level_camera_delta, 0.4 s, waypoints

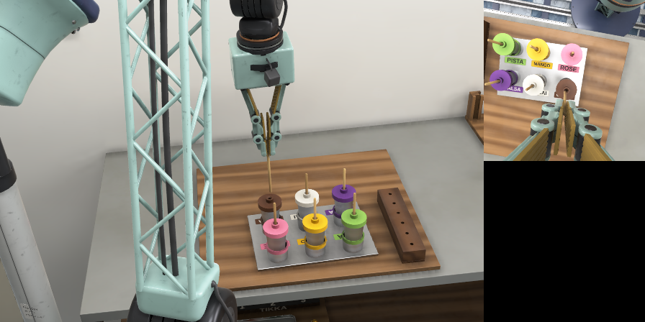R -2 789 1198, 1 100 3, -99 1 -12, 4. Base. Camera 1047, -4 57 82, 100 7 0

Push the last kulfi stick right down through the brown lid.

R498542499500500501496 B500500500
